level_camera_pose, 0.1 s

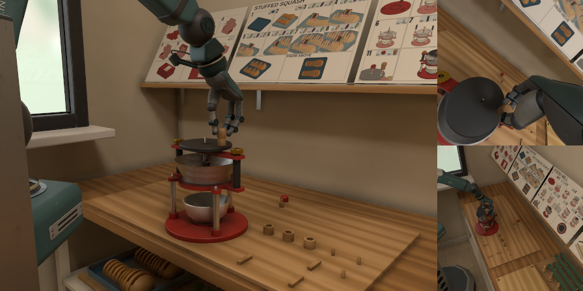R 7 120 854, -13 99 -9, 77 16 61, 17, tips 16 30 124, 24 62 126, 6 62 125. Base. Camera 382, 0 18 98, 100 0 0
R502530464487599491577516561017t500500500i500500500m500500500 B500500500

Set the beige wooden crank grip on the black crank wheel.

R502530464487599491577516561002t500505498i499496498m500497498
